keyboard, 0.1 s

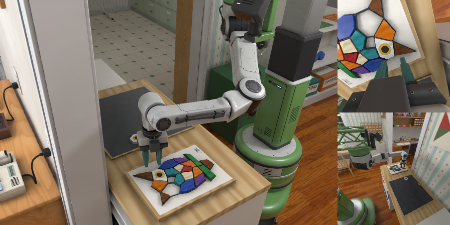R -38 748 826, 0 100 0, -97 0 -26, 34. Base. Camera 818, 1 55 84, 100 -3 0

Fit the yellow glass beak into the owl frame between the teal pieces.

> a19 w20 q1 x2
